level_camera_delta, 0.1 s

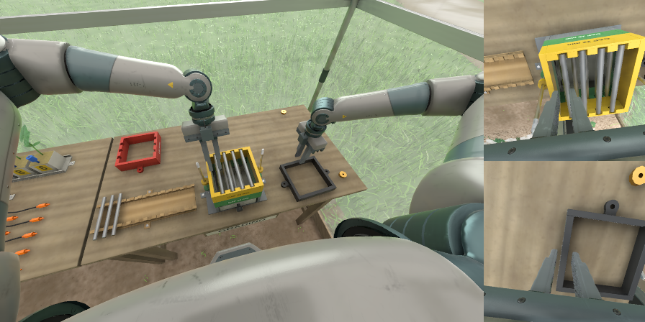R 267 601 432, 0 100 0, 30 0 -96, 28. L -94 470 304, 8 94 -32, 97 0 25, 19. Base. Camera 658, 0 82 57, 100 0 0

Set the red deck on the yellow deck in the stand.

R499500500 L452492542505500501500 B500500500
